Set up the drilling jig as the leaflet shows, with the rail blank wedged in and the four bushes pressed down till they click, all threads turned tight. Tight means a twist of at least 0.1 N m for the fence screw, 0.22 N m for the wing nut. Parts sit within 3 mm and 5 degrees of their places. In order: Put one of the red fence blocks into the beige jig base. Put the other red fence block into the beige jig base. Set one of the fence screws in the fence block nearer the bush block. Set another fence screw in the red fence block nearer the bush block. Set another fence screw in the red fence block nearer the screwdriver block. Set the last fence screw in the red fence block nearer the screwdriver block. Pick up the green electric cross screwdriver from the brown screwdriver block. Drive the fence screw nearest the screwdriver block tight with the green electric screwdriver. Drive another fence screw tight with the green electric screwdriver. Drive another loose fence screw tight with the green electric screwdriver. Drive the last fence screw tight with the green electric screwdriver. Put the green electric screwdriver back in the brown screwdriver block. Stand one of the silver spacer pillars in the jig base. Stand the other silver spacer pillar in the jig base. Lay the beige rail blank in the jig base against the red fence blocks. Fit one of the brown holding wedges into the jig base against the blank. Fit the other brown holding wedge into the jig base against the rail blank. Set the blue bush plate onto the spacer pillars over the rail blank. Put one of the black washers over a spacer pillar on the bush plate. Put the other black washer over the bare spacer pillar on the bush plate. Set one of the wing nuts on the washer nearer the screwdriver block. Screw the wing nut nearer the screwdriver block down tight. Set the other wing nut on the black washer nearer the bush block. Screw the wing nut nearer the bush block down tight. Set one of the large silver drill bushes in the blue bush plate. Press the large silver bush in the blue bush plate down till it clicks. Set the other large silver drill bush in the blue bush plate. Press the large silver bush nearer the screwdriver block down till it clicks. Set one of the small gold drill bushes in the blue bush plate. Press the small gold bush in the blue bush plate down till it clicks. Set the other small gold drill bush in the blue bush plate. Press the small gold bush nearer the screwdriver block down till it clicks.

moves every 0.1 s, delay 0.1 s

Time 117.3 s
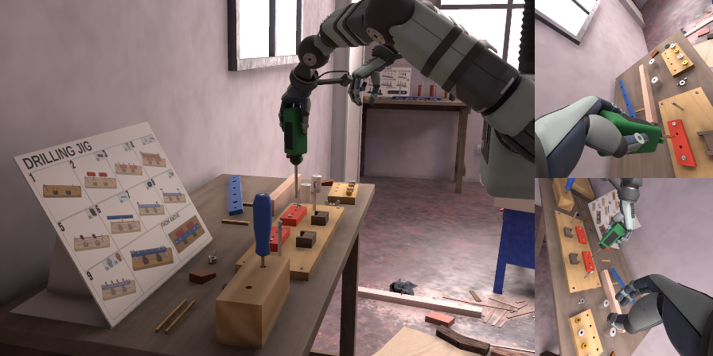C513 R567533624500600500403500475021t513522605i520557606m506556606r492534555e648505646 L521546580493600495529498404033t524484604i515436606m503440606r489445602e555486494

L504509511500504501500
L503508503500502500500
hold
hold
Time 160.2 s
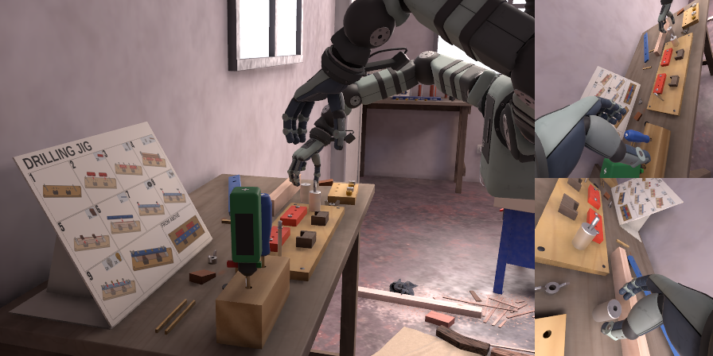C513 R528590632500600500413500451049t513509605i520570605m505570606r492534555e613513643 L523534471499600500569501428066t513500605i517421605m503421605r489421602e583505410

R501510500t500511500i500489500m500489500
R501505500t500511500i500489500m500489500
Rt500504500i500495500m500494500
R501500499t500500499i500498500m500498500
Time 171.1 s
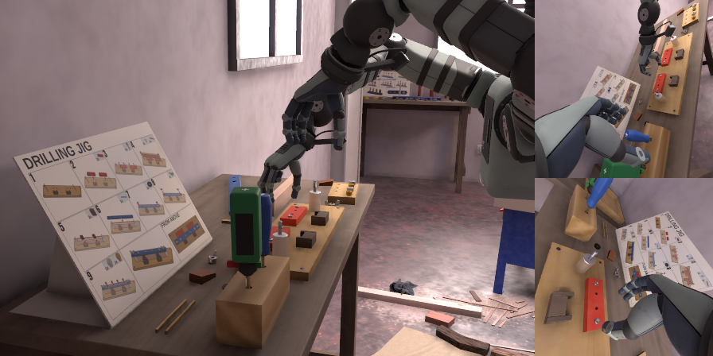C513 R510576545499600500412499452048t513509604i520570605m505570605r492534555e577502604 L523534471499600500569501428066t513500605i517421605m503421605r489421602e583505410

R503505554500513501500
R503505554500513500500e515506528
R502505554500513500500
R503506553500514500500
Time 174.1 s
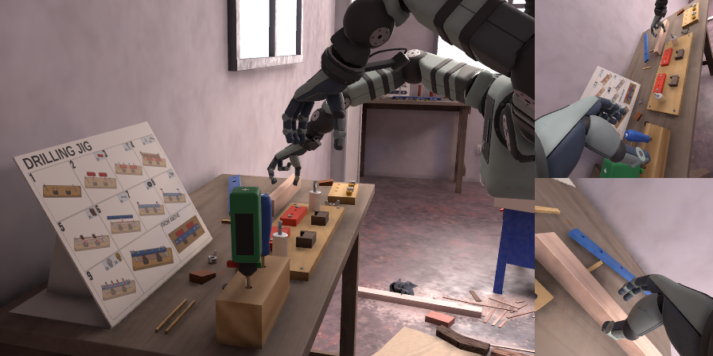C513 R513590634496600501404496527048t513509604i520570605m505570605r492534555e602512637 L523534471499600500569501428066t513500605i517421605m503421605r489421602e583505410

R501510500t500508500i500493500m500493500
R501512500t500511500i500490500m500490500
R501510500t500511500i500489500m500489500
R501505500t500510500i500489500m500489500
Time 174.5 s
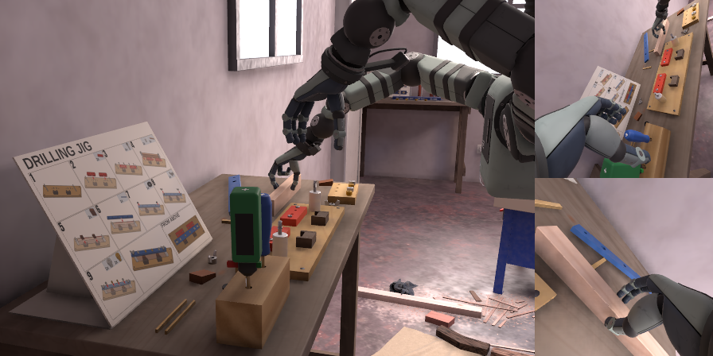C513 R513594633496600501404496527031t513518604i520561605m505562605r492534555e601514637 L523534471499600500569501428066t513500605i517421605m503421605r489421602e583505410

Rt500506499i499496499m500497499
Rt501516495i499493497m500493497r500500498
Rt503526489i498488495m500489494
Rt503527488i498486495m500487494r500500497
Rt503527489i498484495m500485494
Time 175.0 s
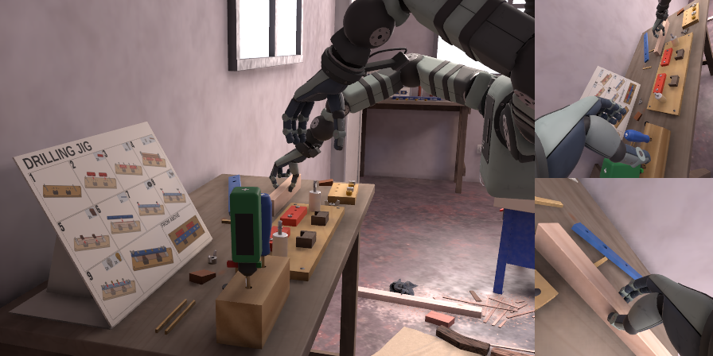C513 R513595633496600501404496527021t513523604i520557605m505557605r492534554e600514637 L523534471499600500569501428066t513500605i517421605m503421605r489421602e583505410

R501499500r500500498
Rr500500498
Rr500500498
hold
R501498500t503528488m498486494r500500498
R497490499e497500498
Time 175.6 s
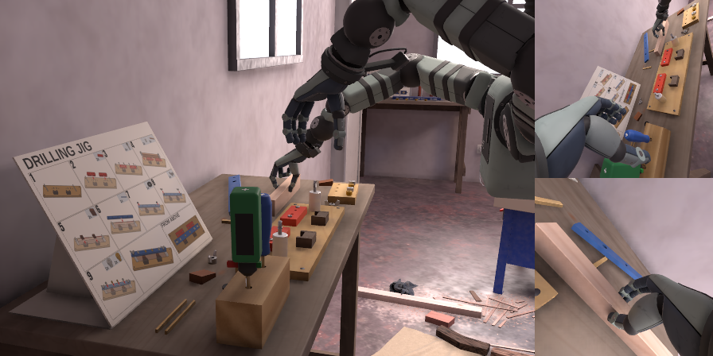C513 R513595634496600501404496527020t513523604i520556605m506556605r492534550e600514637 L523534471499600500569501428066t513500605i517421605m503421605r489421602e583505410

R492481497
R484474489500500500500r500501498
R479471480
R478472468
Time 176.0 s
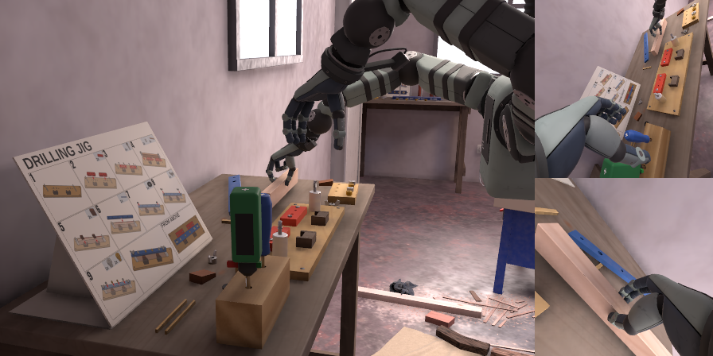C513 R509589632496600501404496527020t513523604i520556605m505556605r492534549e598512634 L523534471499600500569500428066t513500605i517421605m503421605r489421602e583505410

R481475460500501499500
R486479453r499501499
R491484450
R495488449e482494475
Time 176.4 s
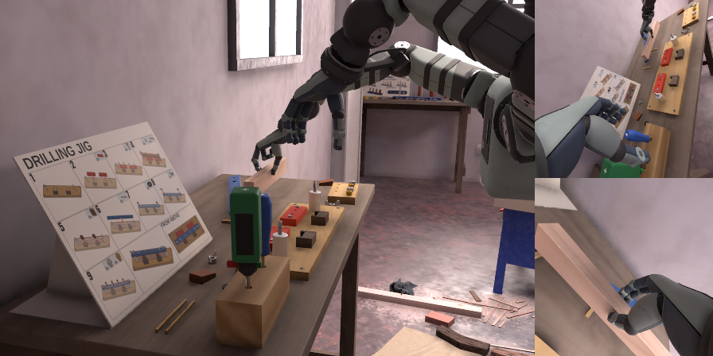C513 R500579615497600501404497527020t513523604i520556605m505556605r492535547e589506624 L523534471499600500569500428066t513500605i517421605m503421605r489421602e583505410

R498490448e482496474
R501493447500499499500e483496472
R504494447
R507495448
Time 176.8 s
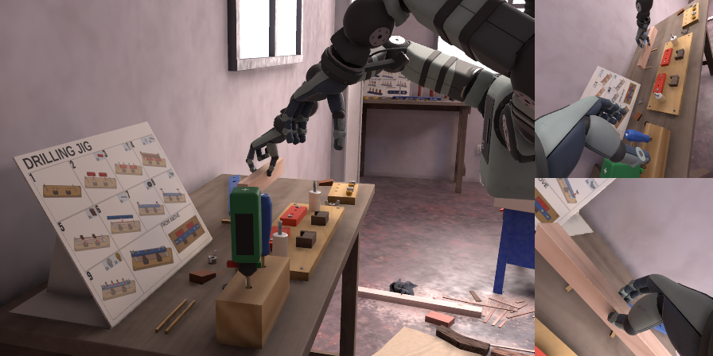C513 R499575592498600501404498527020t513523604i520556605m505556605r491536546e582503613 L523534471499600500569501428066t513500605i517421605m503421605r489421602e584505410

R510497449
R514500450499500499500
R519502452
R525503459
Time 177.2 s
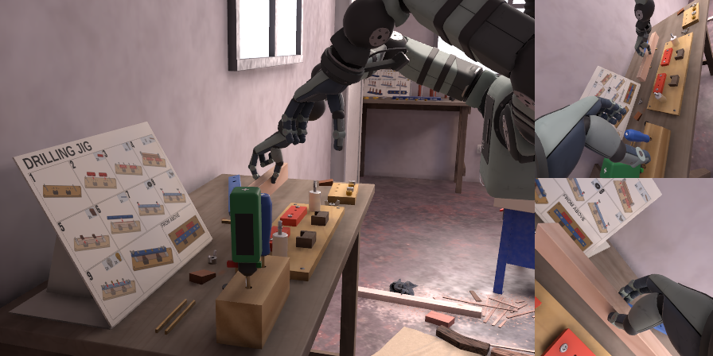C513 R502574570499600501404499527020t513523604i520556605m505556605r491536546e576501600 L523534470499600500569501428066t513500605i517421605m503421605r489421602e583505410

R528505470e495501486
R524509483
R517513494500500499500
R509516500
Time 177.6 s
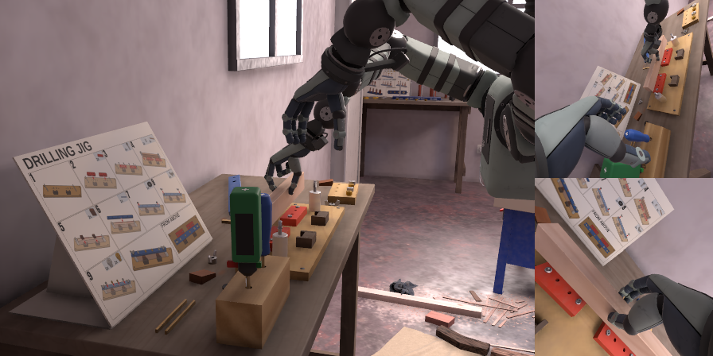C513 R511576556499600500404499527020t513523604i520556605m505556605r491536546e575500594 L523534470499600500569501428066t513500605i517421605m503421605r489421602e583504410

R503515501
R501509500
hold
hold
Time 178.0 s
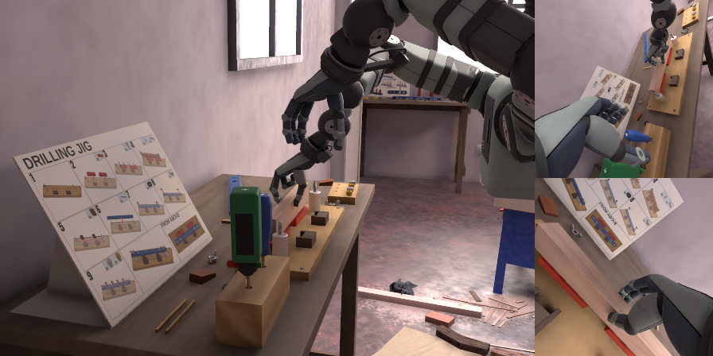C513 R514583555500600501404500527020t513523604i520556605m505556605r491536546e573503594 L522534471499600500569500428066t513500605i517421605m503421605r489421602e583504410

hold
hold
hold
hold
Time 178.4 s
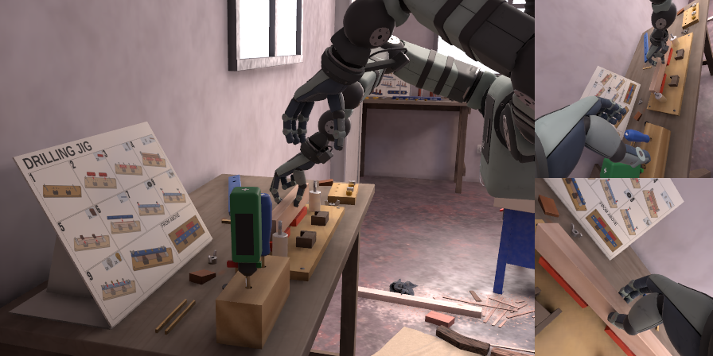C513 R514583555500600501404500527020t513523604i520556605m505556605r491536546e573503594 L523534471499600500569501428066t513500605i517421605m503421605r489421602e583505410

hold
R503499501499500501500
R504500501499500502500
R505501501
R506502500
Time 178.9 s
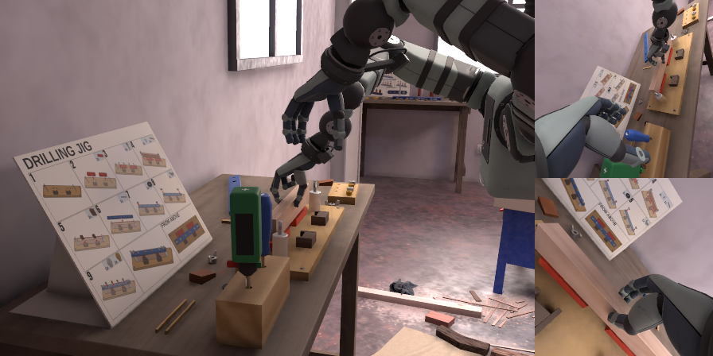C513 R514583555499600500404499527020t513523604i520556605m505556605r491536546e573503595 L523534470499600500569501428066t513500605i517421605m503421605r489421602e583505410

R507501499
R507501499
R506501499
R506501500
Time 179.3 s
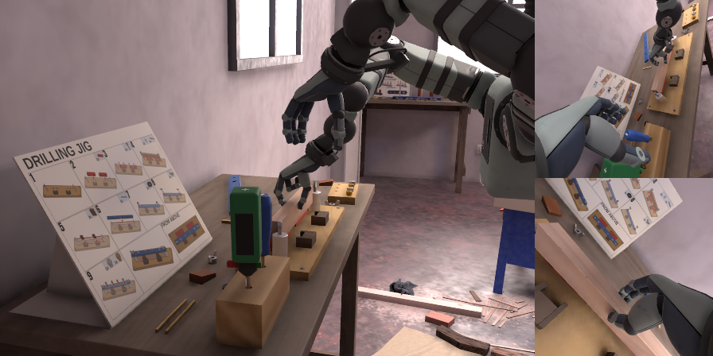C513 R516584555498600500404499527020t513523604i520556605m505556605r491536546e573503595 L523534471499600500569501428066t513500605i517421605m503421605r489421602e583505410

R507501500
R506501500
R505501499
R505502499
